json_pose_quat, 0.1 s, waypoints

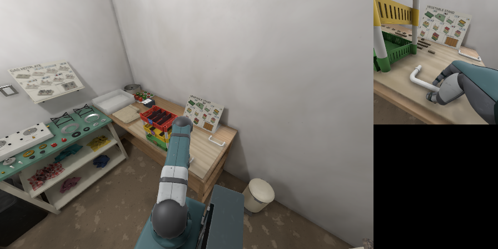R 226 -482 27, 44 -15 -89, -26 -96 3, 13, tips 15 27 125, 15 67 126, 6 44 74. Base. Head -69 41. Camera -30 94 957, 27 -71 -66, -94 -35 0
{"arm": {"position": [0.226, -0.482, 0.027], "rotation": [0.048, 0.963, -0.126, 0.235], "gripper": 0.013, "thumb": [0.015, 0.027, 0.125], "index": [0.015, 0.067, 0.126], "middle": [0.006, 0.044, 0.074]}, "base": [0.000, 0.000, 0.000], "head": [-1.210, 0.715]}

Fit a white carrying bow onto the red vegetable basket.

{"arm": {"position": [0.234, -0.456, 0.026], "rotation": [0.045, 0.965, -0.110, 0.235], "gripper": 0.014, "middle": [0.007, 0.043, 0.074]}, "head": [-1.198, 0.718]}
